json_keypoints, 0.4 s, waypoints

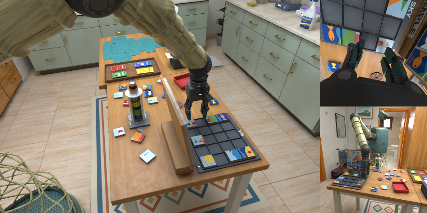R 803 -509 60, 0 0 -100, -80 61 0, 55. Base. Camera 238 -891 653, 53 57 -63, 70 -71 -6
{"arm": {"points": [803.3, -508.5, 179.5, 832.7, -531.3, 59.4, 772.9, -485.7, 59.6]}, "base": [0.0, 0.0, 0.000]}

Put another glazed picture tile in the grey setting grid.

{"arm": {"points": [847.5, -372.0, 179.2, 876.2, -396.7, 59.3, 819.4, -347.4, 59.1]}, "base": [0.2, 0.0, 0.000]}
